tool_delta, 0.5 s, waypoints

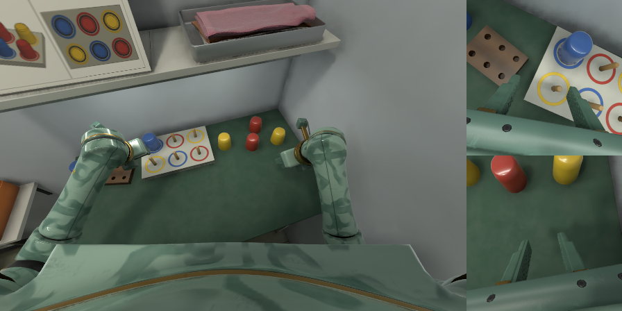R 179 505 300, -15 91 39, 94 0 35, 40. L -332 486 298, -24 87 44, 87 0 49, 70. Base. Head 0 58. Camera 605, 0 85 53, 100 0 0

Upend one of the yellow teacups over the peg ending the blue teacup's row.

R500499500500500500500 L500499500500500500500 B486523631
